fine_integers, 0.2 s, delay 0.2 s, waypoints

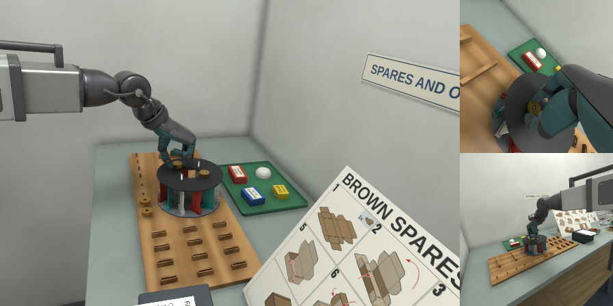R 705 49 958, -1 1 -100, 100 -4 -1, 4, tips 15 31 122, 16 66 123, 6 34 81, -8 30 74, -17 31 65. Base. Camera 439 -605 1335, 49 76 -43, 86 -50 9
70467,4913,95824,-22606,-21642,19,409,1467,3066,12167,1561,6558,12271,649,3391,8121,-838,3024,7387,-1675,3092,6488,0,0,0

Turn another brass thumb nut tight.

70585,4938,95963,-29867,-9493,61,0,1696,4388,11715,1731,5262,12018,658,3214,7473,-827,2859,6757,-1580,2994,6086,34,-2,1
